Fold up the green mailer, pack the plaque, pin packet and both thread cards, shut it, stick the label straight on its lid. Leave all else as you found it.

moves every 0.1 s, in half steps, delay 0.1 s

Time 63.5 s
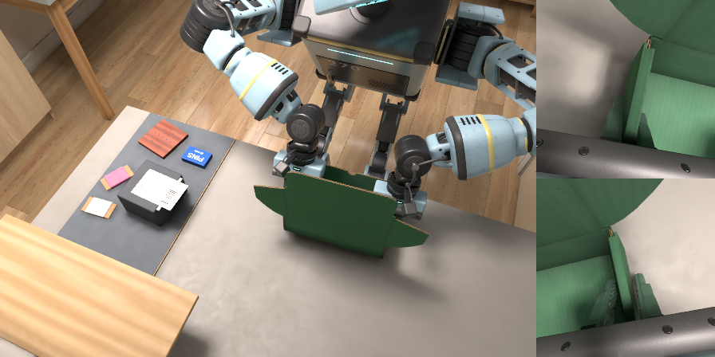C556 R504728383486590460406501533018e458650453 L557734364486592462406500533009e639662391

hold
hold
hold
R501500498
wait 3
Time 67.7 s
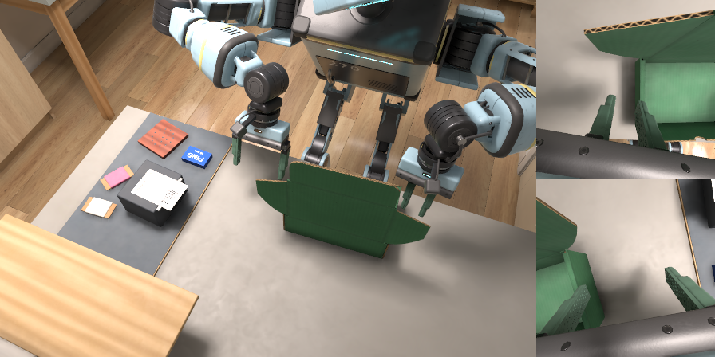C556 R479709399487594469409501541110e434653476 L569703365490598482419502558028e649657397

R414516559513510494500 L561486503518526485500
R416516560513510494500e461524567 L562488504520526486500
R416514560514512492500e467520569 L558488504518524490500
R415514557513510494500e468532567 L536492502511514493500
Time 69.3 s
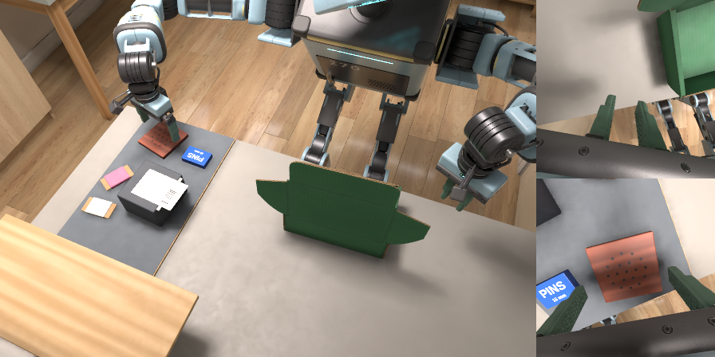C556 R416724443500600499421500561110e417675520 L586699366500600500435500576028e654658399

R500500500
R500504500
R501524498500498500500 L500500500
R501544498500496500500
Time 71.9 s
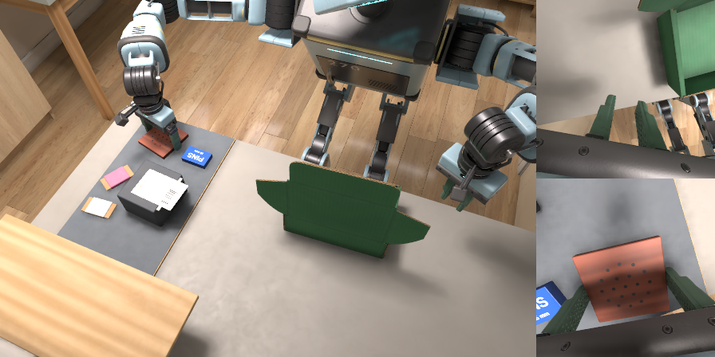C556 R416734443500600500420500560099e417677520 L586699366500600500435500576028e654658399

R501454498e503482499
R505412496e503470495
R528404484
R555424470
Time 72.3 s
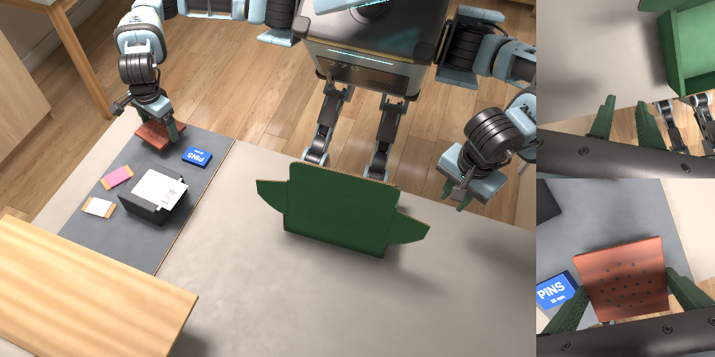C556 R418720441500600499420500560099e417673519 L586699366500600500435500576028e654659399

R578452458502496501500
R589476450500492500500
R593488448501492498500e511470437
R593490448501492498500e515468435
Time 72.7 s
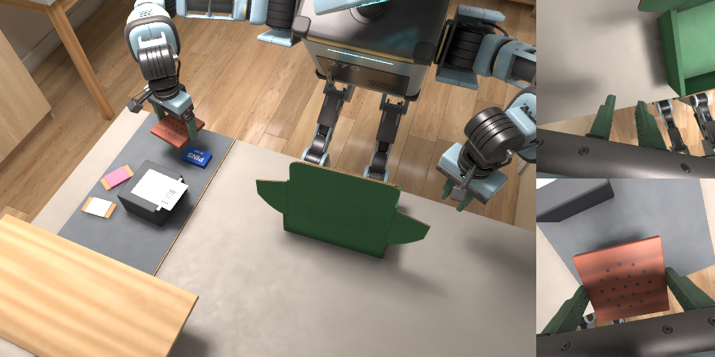C556 R436713431500600500418500557099e419666506 L586699366500600500435500576028e654659399

R595490449500492500500e519474428
R596490447500490500500e523478425
R594490446498490499500e530472425
R593490448498492499500
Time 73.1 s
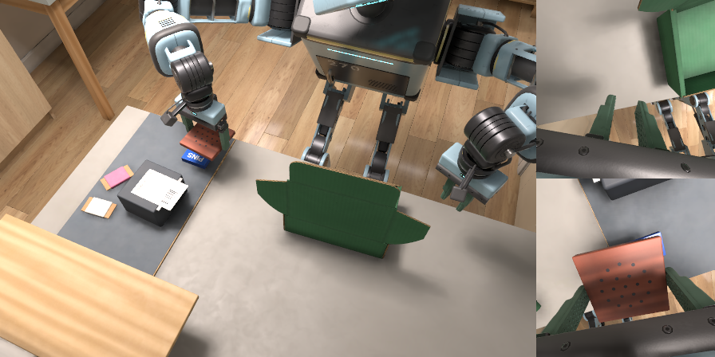C556 R457711420500600500414500551099e424660490 L586699366500600500435500576028e654659399

R595490449500492500500
R595490449500490500500
R593492448500490500500e552482424
R594492446498492499500e557482427
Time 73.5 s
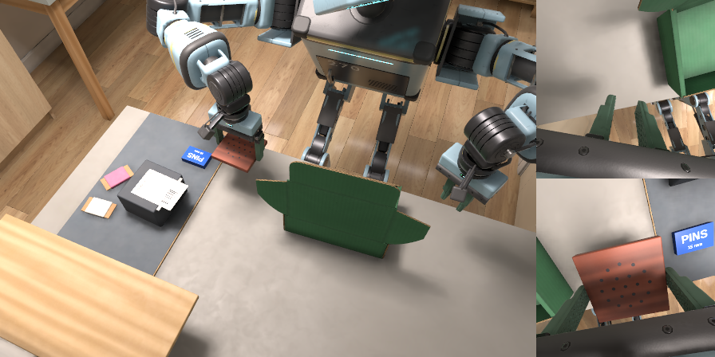C556 R478709409499600500411499545099e435656473 L586699366500600500435500576028e654659399

R596494447498492499500e563484428
R595494449498492499500
R593496448500492500500
R593498448501490498500
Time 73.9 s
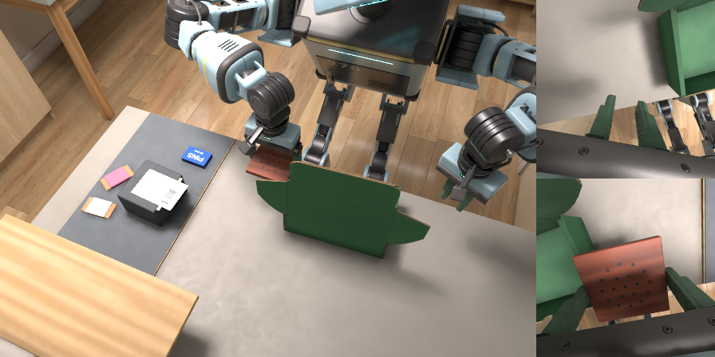C556 R498708398499600500408499540099e450654457 L586699366500600500435500576028e654659399

R595500449500490500500
R596500447498492499500e588500445
R596500447e594500451
R593502448e598506455
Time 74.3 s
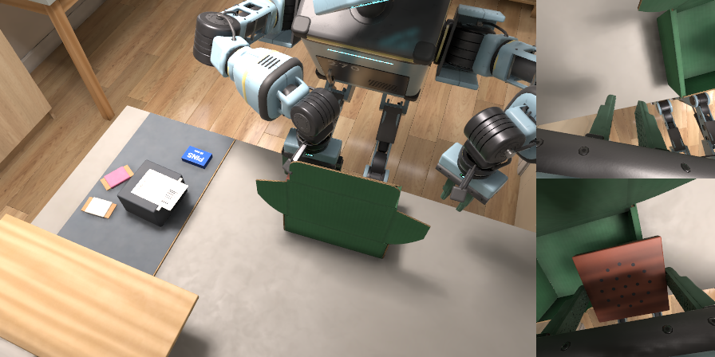C556 R519708387500600500406500534099e469655445 L586699366500600500435500576028e654659399

R592512450
R586526453
R562556465
R536586477
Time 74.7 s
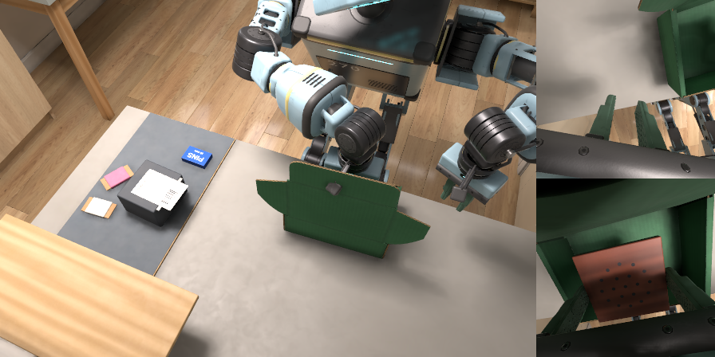C556 R537714377500600500406500534099e489661437 L586699366500600500435500576028e654659399

R513596489e506564482
R502588497
R498570499
R498550499500500500510
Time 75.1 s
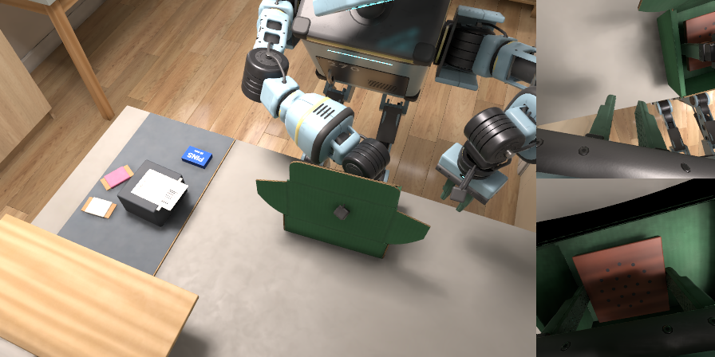C556 R539733376500600500406500534099e489672435 L586699366500600500435500576028e654659399

R500528500
hold
hold
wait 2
R500456500
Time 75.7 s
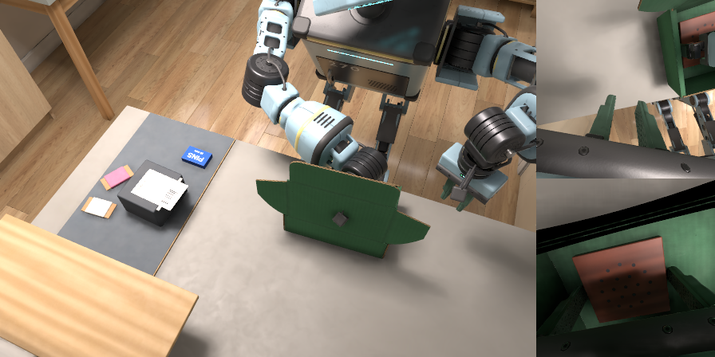C556 R539736376500600500406500534109e489674435 L586699366500600500435500576028e654659399

R499410502
R494390503
R483398509
R458418520500508500500
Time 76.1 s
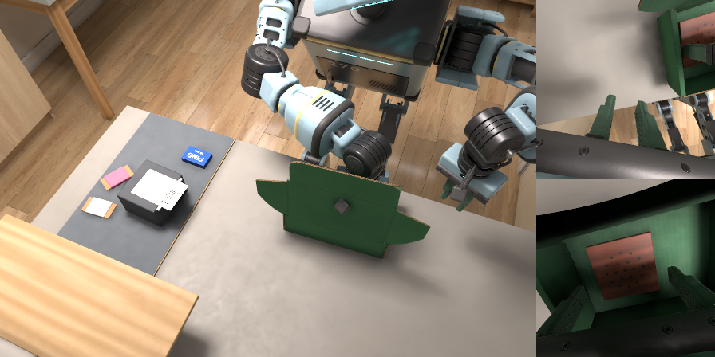C556 R538718376500600500406500534109e488664437 L586699366500600500435500576028e654659399

R433444535500520500500
R414472544500536500500
R406490549502548501500e403474543
R403500550502554501500
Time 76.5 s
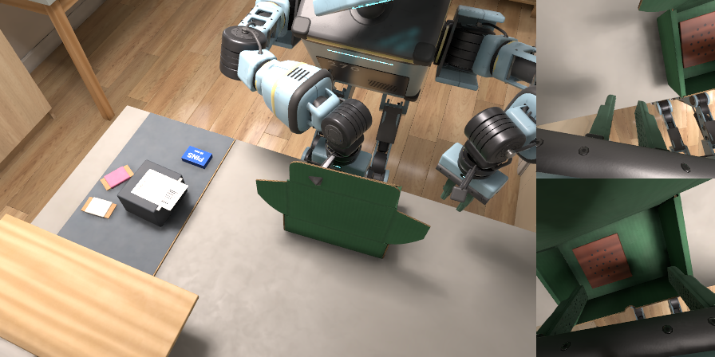C556 R523708384500600499415500552109e470657444 L586699366500600500435500576028e654659399

R403500550500554500460
R403502550500554500460
R403502547502554501460
R404506548503554499472
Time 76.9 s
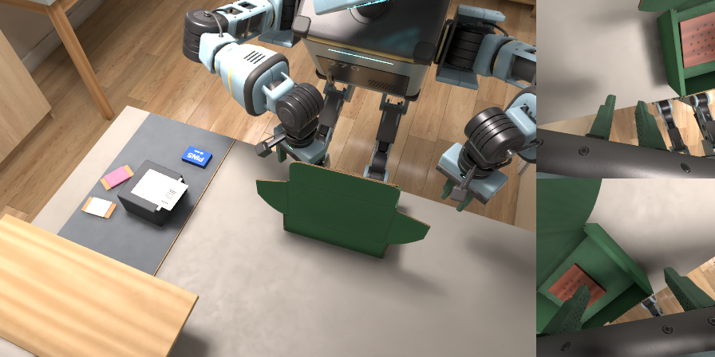C556 R502708395500600499442501582086e450655456 L586699366500600501435500576028e654659399

R406508549503554499500e432496569
R406512549502552501500
R404514548500552500500
R404518548500554500500
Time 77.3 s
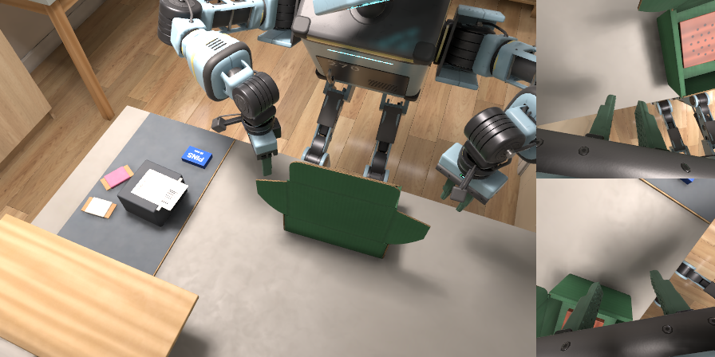C556 R481710405500600500479500598065e436656471 L586699366500600500435500576028e654659399

R407520548502554501500e454508570
R407522548502552501500
R407522548500552500500
R406526549500550500500
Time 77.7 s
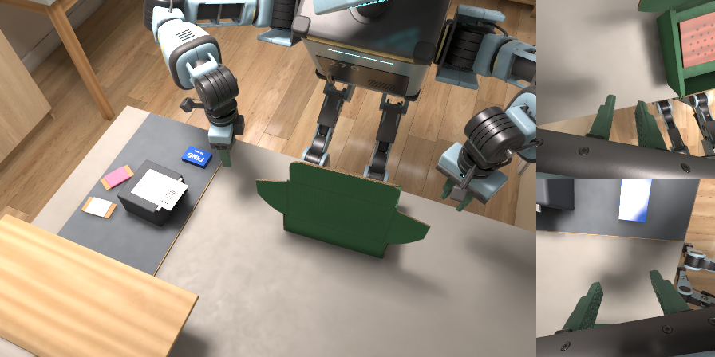C556 R461714415500600500519500598065e426660487 L586699366500600500435500576028e654659399

R410528547502544501500
R428538536502526501500
R451544524e487520534
R476530514
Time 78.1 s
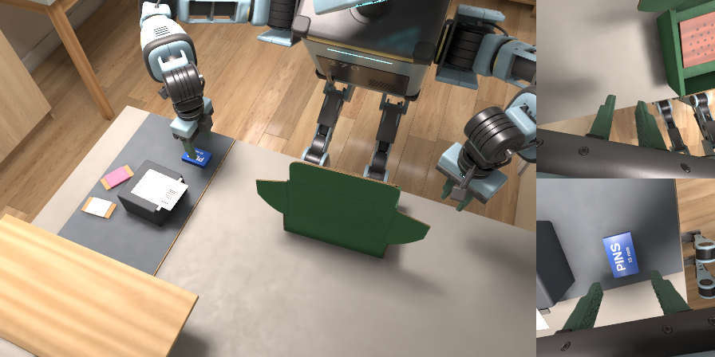C556 R443722424500600500544500590065e421665499 L586699366500600500435500576028e654659399

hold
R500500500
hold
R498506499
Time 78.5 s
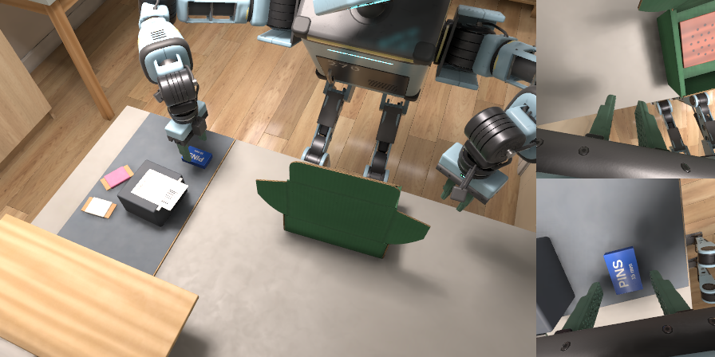C556 R441724425500600500544500590065e420666500 L586699366500600500435500576028e654659399

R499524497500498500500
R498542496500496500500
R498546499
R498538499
